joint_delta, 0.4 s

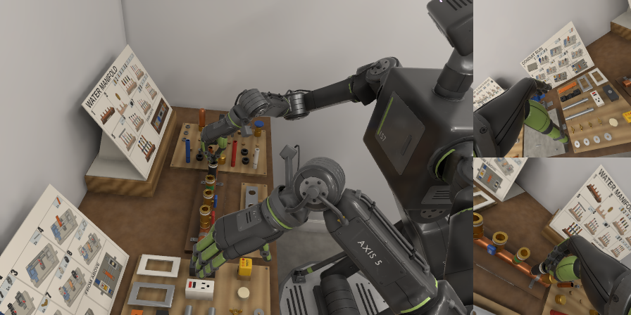R joints 44 31 -40 107 25 -93 47, 537 -172 947, 0 0 -100, 100 -9 0, 0, tips 16 43 123, 24 52 125, 6 47 124, -10 42 59, -22 41 53. L joints 74 59 -50 107 64 -90 39, 519 299 1113, 0 0 -100, -100 0 0, 96, tips 15 12 123, 21 -106 124, 4 -106 125, -13 -107 122, -28 -104 102. Torso joints 451. Base. Camera 584 650 1635, -11 -76 -64, -99 8 8

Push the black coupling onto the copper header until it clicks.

R499501500505500496502500t499501500i500499499m500501501r500500501l500500501 B500500500
